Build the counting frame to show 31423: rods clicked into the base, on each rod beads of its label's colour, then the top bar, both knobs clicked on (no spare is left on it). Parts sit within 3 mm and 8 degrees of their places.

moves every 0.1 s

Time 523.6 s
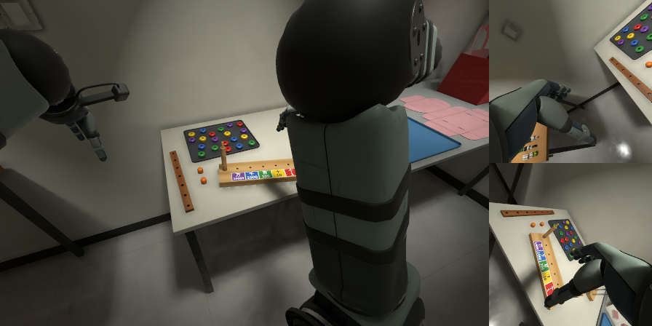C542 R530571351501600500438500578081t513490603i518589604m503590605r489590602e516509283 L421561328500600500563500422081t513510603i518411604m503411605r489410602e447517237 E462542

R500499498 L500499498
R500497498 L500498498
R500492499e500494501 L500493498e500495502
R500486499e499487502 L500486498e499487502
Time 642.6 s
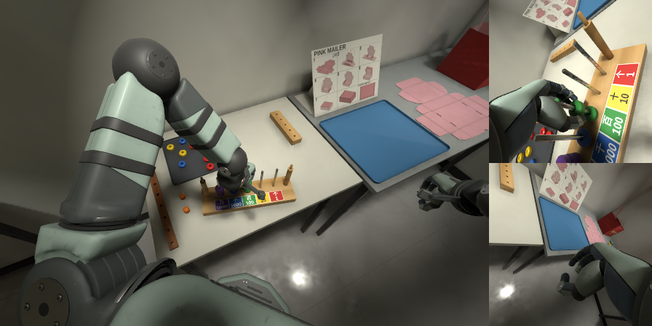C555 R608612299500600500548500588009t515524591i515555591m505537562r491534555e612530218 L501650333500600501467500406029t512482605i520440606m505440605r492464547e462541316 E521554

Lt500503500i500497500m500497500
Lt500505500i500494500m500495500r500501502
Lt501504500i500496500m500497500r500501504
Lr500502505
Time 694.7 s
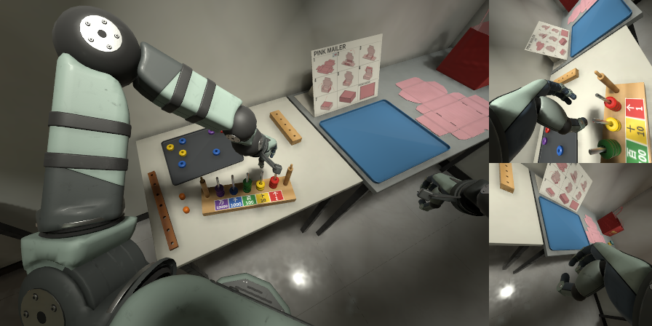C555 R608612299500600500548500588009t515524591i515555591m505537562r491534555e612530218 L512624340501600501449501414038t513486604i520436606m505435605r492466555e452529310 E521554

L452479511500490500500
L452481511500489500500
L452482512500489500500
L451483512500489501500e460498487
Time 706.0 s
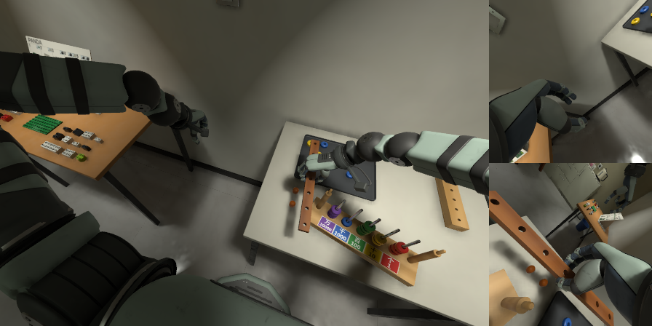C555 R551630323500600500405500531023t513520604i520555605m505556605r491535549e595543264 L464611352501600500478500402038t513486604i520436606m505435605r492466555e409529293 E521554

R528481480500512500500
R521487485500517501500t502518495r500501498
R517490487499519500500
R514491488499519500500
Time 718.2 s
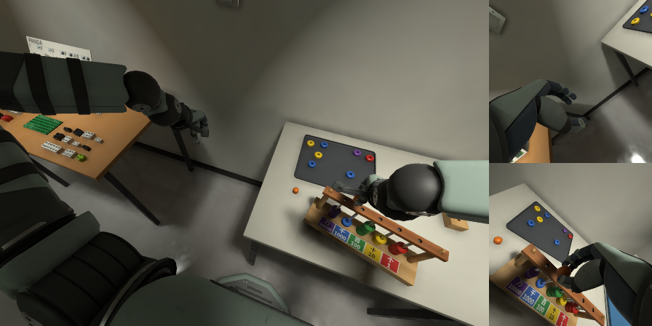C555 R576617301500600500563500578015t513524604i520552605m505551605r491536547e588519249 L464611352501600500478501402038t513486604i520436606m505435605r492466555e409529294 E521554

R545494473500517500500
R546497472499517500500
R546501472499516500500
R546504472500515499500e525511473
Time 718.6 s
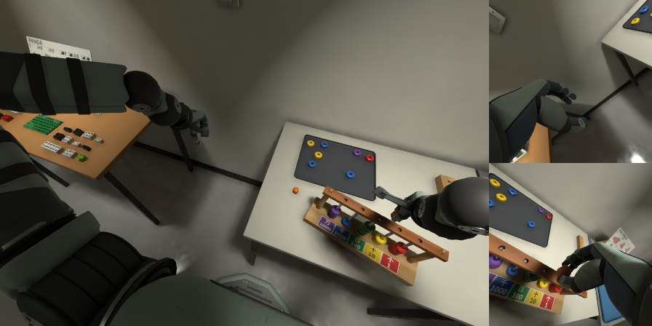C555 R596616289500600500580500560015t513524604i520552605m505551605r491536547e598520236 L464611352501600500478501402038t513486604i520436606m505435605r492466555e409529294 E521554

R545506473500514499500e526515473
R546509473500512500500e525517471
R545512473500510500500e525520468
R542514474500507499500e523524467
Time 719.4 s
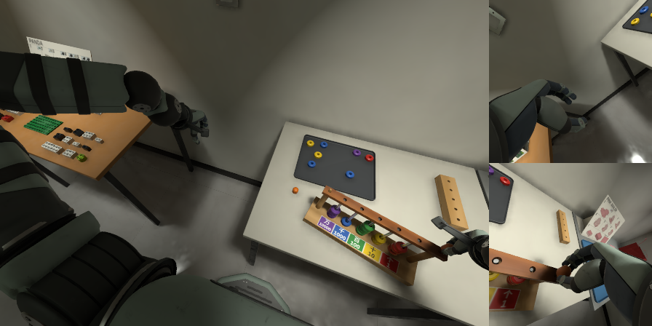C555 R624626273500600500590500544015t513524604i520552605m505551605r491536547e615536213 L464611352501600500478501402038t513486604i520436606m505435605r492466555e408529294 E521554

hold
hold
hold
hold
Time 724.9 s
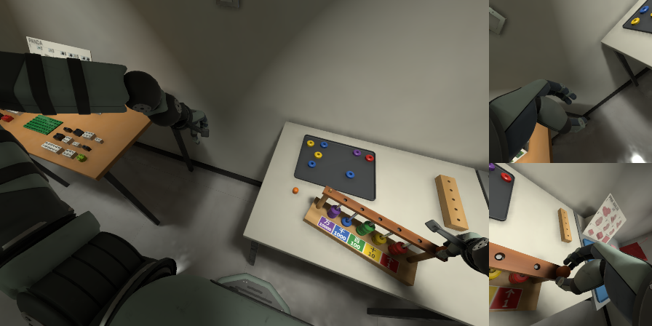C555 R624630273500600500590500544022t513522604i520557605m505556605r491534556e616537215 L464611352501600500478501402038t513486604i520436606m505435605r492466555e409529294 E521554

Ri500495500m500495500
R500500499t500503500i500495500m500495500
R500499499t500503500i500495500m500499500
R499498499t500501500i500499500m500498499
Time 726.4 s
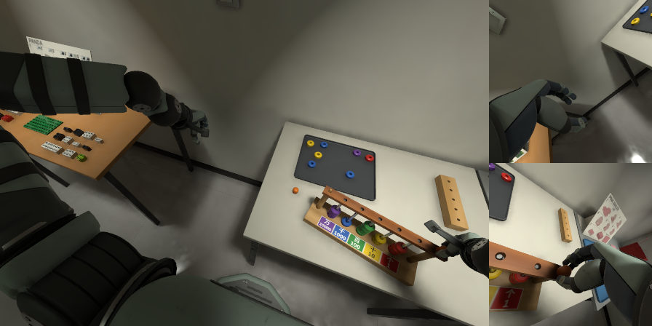C555 R624630273500600500590500544020t513523604i520556606m505556606r492534554e616538215 L464611352501600500478501402038t513486604i520436606m505435605r492466555e409529294 E521554

Rt500496500i500504500m500504500
Rt500498500
Rt500498500r500500501
R500495499m500501499
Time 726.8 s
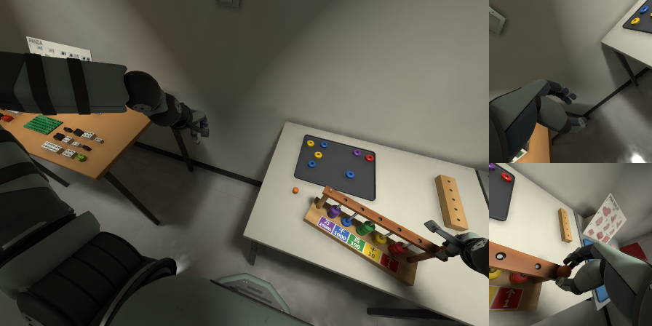C555 R624630273500600500590500544027t513520604i520559606m505559606r492534554e616538215 L464611352501600500478501402038t513486604i520436606m505435605r492466555e409529294 E521554

R500483499t500497500i500502499m500502499r500500501
R494474504i500502500m500502500r500500501
R481473513
R470477523
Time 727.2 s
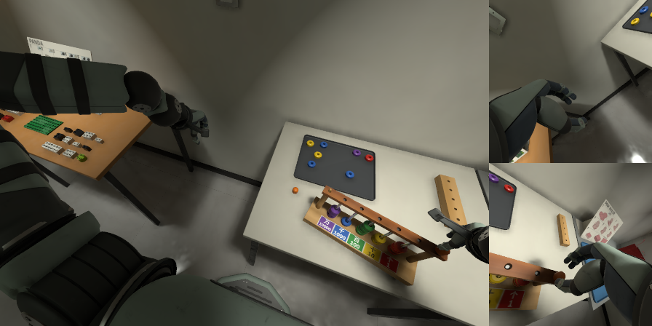C555 R619620277500600501590500544031t513518604i520561606m505561605r491534555e612531217 L464611352500600501478501402038t513486604i520436606m505435605r492466555e408529294 E521554

R462484530
R458490533e470481551
R456494534e468487551
R457497533
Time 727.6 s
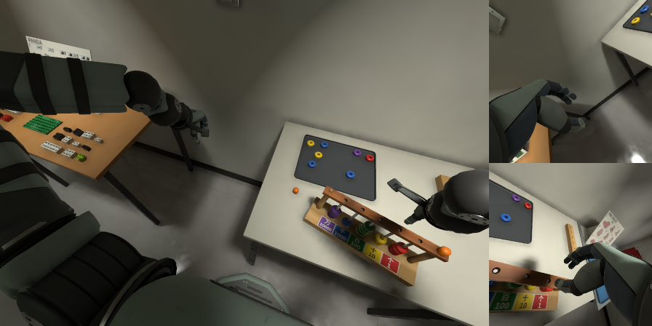C555 R601617291501600500590500544031t513518604i520561606m505561605r491534555e600522237 L464611352501600500478500402038t513486604i520436606m505435605r492466555e409529293 E521554

R457499533
R457502533500499501500
R457506533500497501500
R458508533500494500500
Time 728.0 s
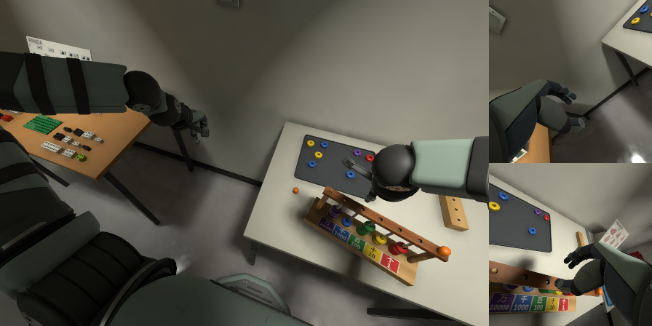C555 R582619306500600500588500547031t513518604i520561606m505561605r491534555e584521255 L464611352501600500478501402038t513486604i520436606m505435605r492466555e409529293 E521554

R461510531500488500500
R464512528501483500500e484513521
R469513524501481500500e490514517
R473514521501481500500
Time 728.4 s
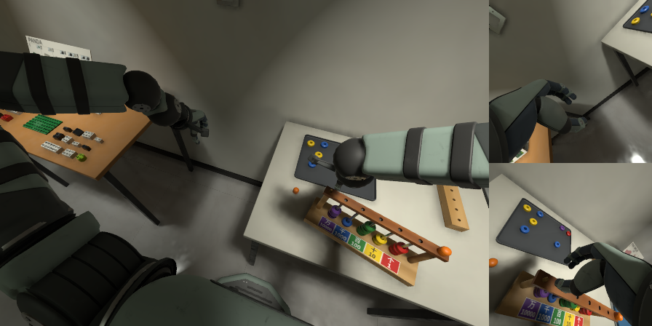C555 R567624318501600500574500567031t513518604i520561606m505561605r491534555e575526265 L464611352501600500478501402038t513486604i520436606m505435605r492466555e409529293 E521554

R475515520501481501500
R476517519500481501500
R477519518500481500500
R479523516501481500500
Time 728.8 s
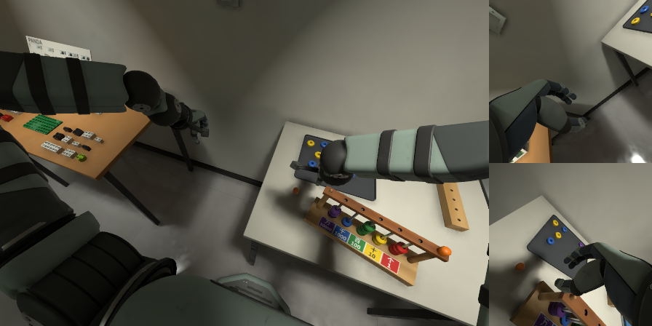C555 R556632326500600499552500585031t513518604i520561606m505561605r491534555e572531271 L464611352501600500478501402038t513486604i520436606m505435605r492466555e409529293 E521554

R481526515501481500500
R482531514500482500500
R483538512500482500500
R487542509501484501500
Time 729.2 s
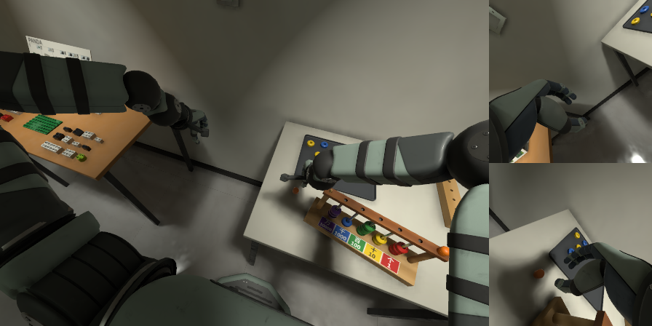C555 R549647332501600499527501596031t513518604i520561606m505561605r491534555e571542277 L464611352501600500478501402038t513486604i520436606m505435605r492466555e409529293 E521554

R492543505501489501500
R496535502501494500500
R499518500
hold
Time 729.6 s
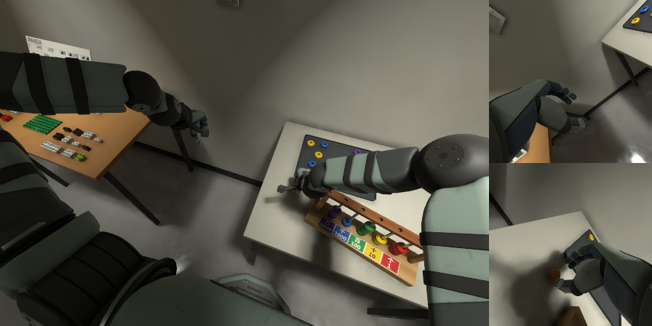C555 R547659334500600500520500598031t513518604i520561606m505561605r491534555e570553281 L464611352501600500478501402038t513486604i520436606m505435605r492466555e409529293 E521554

R500499498500500500500
R500499498
hold
R501502499
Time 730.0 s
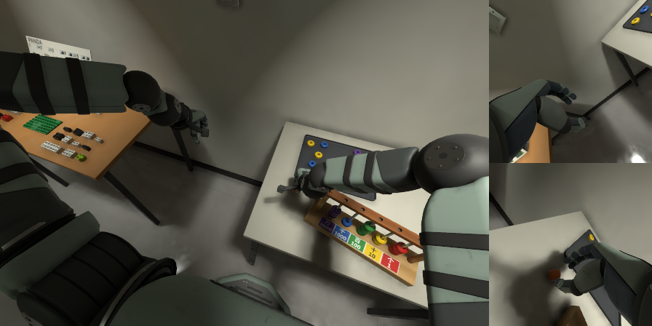C555 R547659334500600500520500598031t513518604i520561606m505561605r491534555e570553281 L464611352501600500478501402038t513486604i520436606m505435605r492466555e409529293 E521554

R501509499
R501515499
R501516499
R501513499t500503501i500496500m500497500
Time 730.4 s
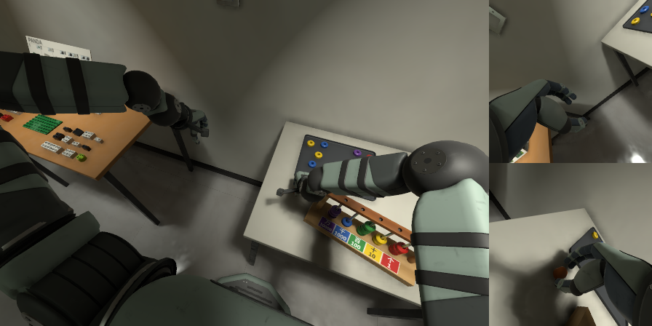C555 R547665334500600500519500598031t513518604i520561606m505561605r491534555e569557282 L464611352501600500478501402038t513486604i520436606m505435605r492466555e409529293 E521554

R501508499t500505501i500494500m500495500
R501505498t500505500i500493500m500495500
Rt500506500i500493500m500494500
Rt500506500i500493500m500494500
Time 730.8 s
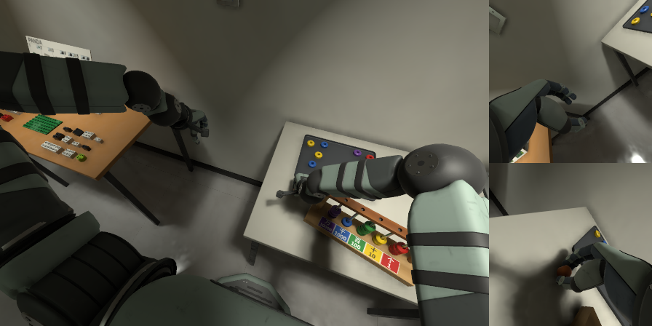C555 R547667334500600500519500598018t513524605i520553606m505555606r491534555e569560282 L464611352501600500478501402038t513486604i520436606m505435605r492466555e409529293 E521554

Rt500505500i500493500m500494500
Rt500503499i499497499m500499499
R500495499t501508497i499497498m500498498r500500499
R500483499t501514495i498495497m500496497r500500497e506488496
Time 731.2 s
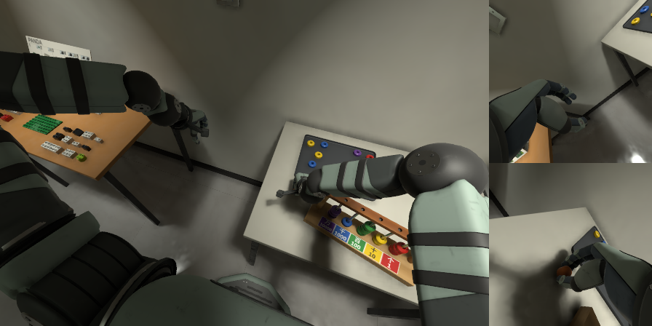C555 R547665334500600500519500598015t513525605i520551606m505553605r491534555e569559282 L464611352501600500478501402038t513486604i520436606m505435605r492466555e409529293 E521554

R502470498500499500500t501515496i499494498m500494498
R505460495500498501500t501513496i499493498m500494498r500500498
R508455490500497501500r500500498
R510454487500495500500m500493497r500500498
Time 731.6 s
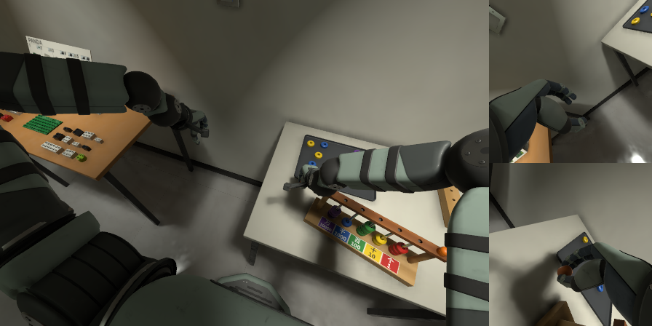C555 R549649331500600500516500599014t513526604i521551606m505554605r492534551e574546277 L464612352501600500478501402038t513486604i520436606m505435605r492466555e409529293 E521554

R513456483500495500500
R517458480500495500500r500500498
R519461478500495500500
R521464476500496500500
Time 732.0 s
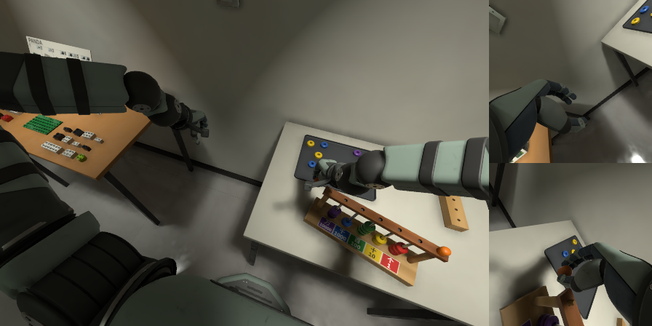C555 R557631323500600500509500600014t513526604i521551606m506553605r492534549e582530265 L464612352501600500478501402038t513486604i520436606m505435605r492466555e409529293 E521554

R520472476500497501500r500501498
R518486479
R512496485499499500500
R506500493
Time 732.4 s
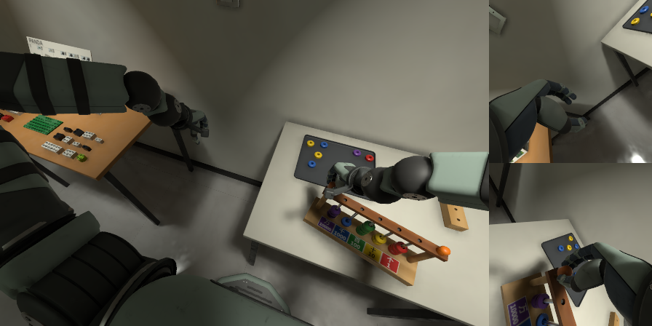C555 R563626316500600500506500600014t513526604i521551606m506553605r491535548e590525254 L464611352501600500478501402038t513486604i520436606m505435605r492466555e409529294 E521554

Rr500501499
hold
hold
R500500498
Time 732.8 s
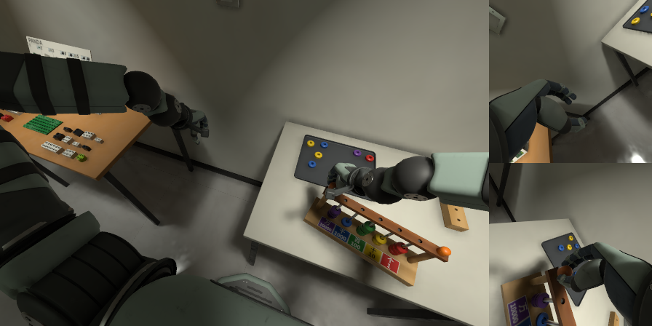C555 R563626316500600500506500600014t513526604i521551606m506553605r491536547e590525254 L464612352501600500478501402038t513486604i520436606m505435605r492466555e409529293 E521554

R501502498
R501505498
R500505498
R500505498
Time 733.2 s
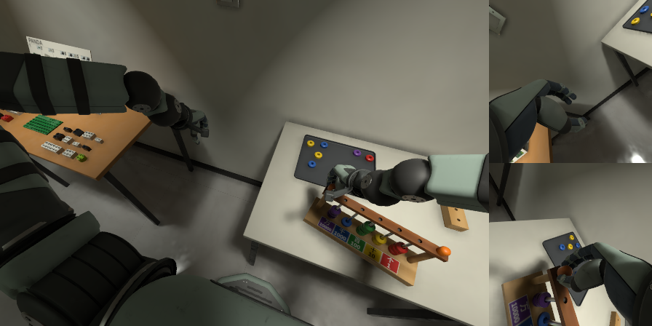C555 R563628315500600500506500600014t513526604i521551606m506553605r491536547e590525255 L464612352501600500478501402038t513486604i520436606m505435605r492466555e409529293 E521554

R500505499
R501505499e504507503
R501505499
R500504499
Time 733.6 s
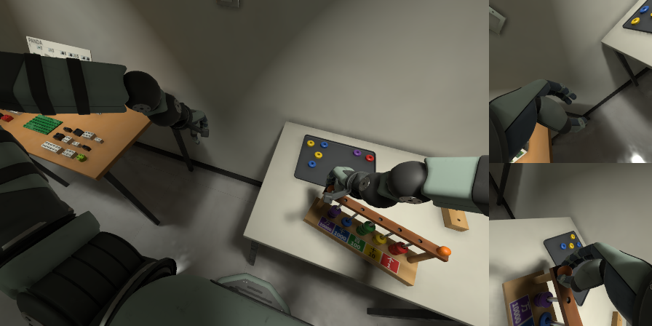C555 R563630316500600499506501600014t513526604i521551606m506553605r491536547e592528256 L464611352501600500478501402038t513486604i520436606m505435605r492466555e409529293 E521554

R500502499
hold
hold
Rt502510497i498494498m499494498
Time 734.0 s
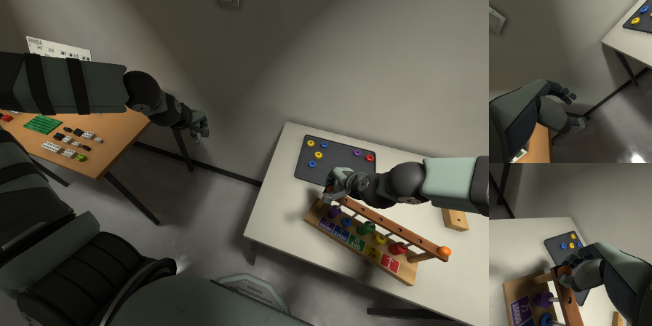C555 R563631316500600500506500600014t513526604i521551605m506553605r491536547e592528256 L464611352501600500478501402038t513486604i520436606m505435605r492466555e409529293 E521554

R500498499t501504499i499498499m500498499
Rt499500500i501500500m501500500
R500498498t499500500i501501500m500501500
R500498498t500499500i500501500m500501500
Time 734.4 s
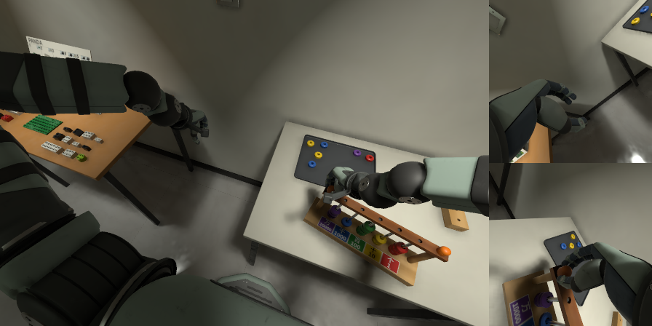C555 R563630315500600500506500600017t512524605i521552606m506555605r491536547e591528256 L464611352501600500478501402038t513486604i520436606m505435605r492466555e409529293 E521554

R500496499m500501500
R501490498t501498500i500502500m500502500
R501485497t500503500i499497500m500498500r500498509
R501487497t500506500i499494500m499495500
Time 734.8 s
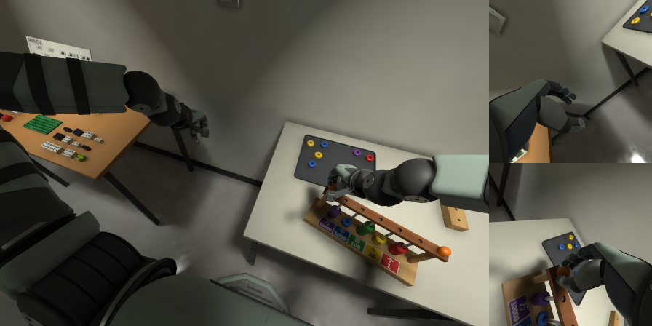C555 R564626315500600500506500600018t513524605i520552606m506555606r492534551e591525253 L464611352501600500478501402038t513486604i520436606m505435605r492466555e409529293 E521554

hold
Rt500504499i499498499m500499499
R500501500t501509497i499497498m500497498r500500499
R500504499t501514495i499494497m500495497r500500497
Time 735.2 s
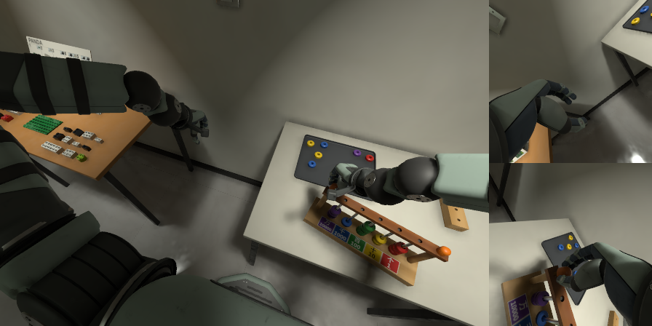C555 R564626315500600499506501600015t513525605i520551606m505554605r492534555e591525253 L464611352501600500478501402038t513486604i520436606m505435605r492466555e409529293 E521554

R500507499t501514496
R500508499i499493498m500493498r500500498
R500508499r500500498
R501506498r500500498
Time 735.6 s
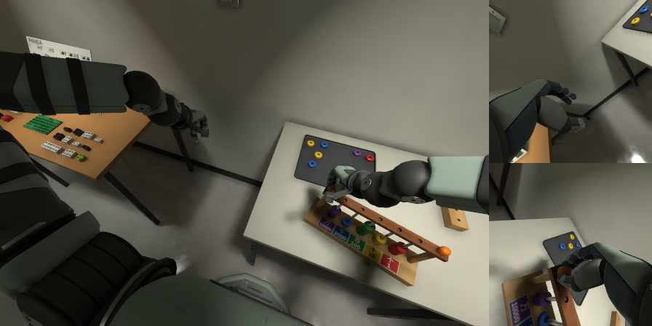C555 R564629315500600500506500600014t512526604i520551605m506554605r492534552e591527255 L464611352501600500478501402038t513486604i520436606m505435605r492466555e409529293 E521554

Rm499493497r500500498
hold
R500498498t501509497i499494498m500494497r500500499
R500492498t500503499i500498499m501498499
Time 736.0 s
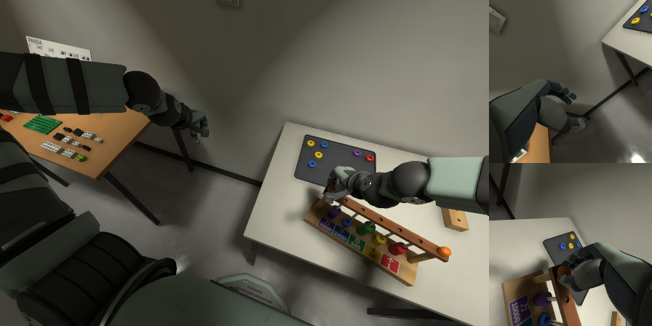C555 R564629315500600500506500600015t512526604i520551606m505555605r492534550e592527255 L464611352501600500478501402038t513486604i520436606m505435605r492466555e409529293 E521554

R500486498t500499500i500501500m501500500r500500501
R500488498m500501501
Ri500501500m500501500
Rt500499500i500501500m500501500
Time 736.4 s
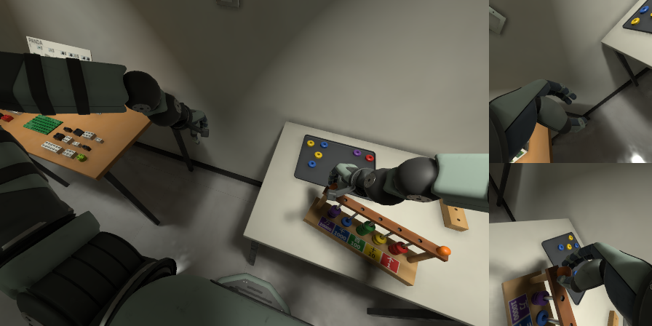C555 R564625315500600500506500600018t512524605i521552606m506556606r492534551e591524253 L464611352501600500478501402038t513486604i520436606m505435605r492466555e409529294 E521554

Rt500497500i500503500m500503500
Rt500494500i500509500m500506500r500500501
Ri499507500m500504500r500500503
Rt501498500i499504500m500501500r500500503
